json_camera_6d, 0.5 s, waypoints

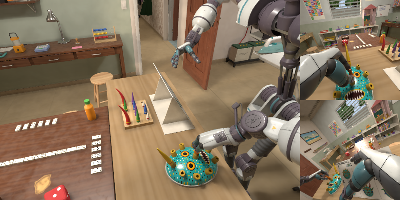R 226 -229 1072, 19 86 -47, -98 15 -14, 119, tips 21 -14 152, 30 130 154, 6 130 154. L 215 201 764, -17 51 85, 94 -18 30, 2, tips 21 -42 153, 24 -73 154, 9 -56 79. Base. Camera 1541, -4 -80 -60
{"right": {"position": [0.226, -0.229, 1.072], "rotation": [0.049, -0.483, -0.874, -0.980, 0.145, -0.136], "gripper": 0.119, "thumb": [0.021, -0.014, 0.152], "index": [0.030, 0.130, 0.154], "middle": [0.006, 0.130, 0.154]}, "left": {"position": [0.215, 0.201, 0.764], "rotation": [-0.304, -0.844, 0.442, 0.937, -0.180, 0.299], "gripper": 0.002, "thumb": [0.021, -0.042, 0.153], "index": [0.024, -0.073, 0.154], "middle": [0.009, -0.056, 0.079]}, "base": [0.000, 0.000, 0.000]}

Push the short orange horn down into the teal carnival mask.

{"right": {"position": [0.225, -0.229, 1.072], "rotation": [0.047, -0.481, -0.875, -0.980, 0.145, -0.133], "gripper": 0.119, "thumb": [0.021, -0.013, 0.152], "index": [0.030, 0.130, 0.154], "middle": [0.006, 0.130, 0.155]}, "left": {"position": [0.215, 0.211, 0.772], "rotation": [-0.304, -0.844, 0.442, 0.937, -0.180, 0.300], "gripper": 0.001, "thumb": [0.022, -0.045, 0.152], "index": [0.024, -0.070, 0.153], "middle": [0.009, -0.055, 0.079]}, "base": [0.000, 0.000, 0.000]}
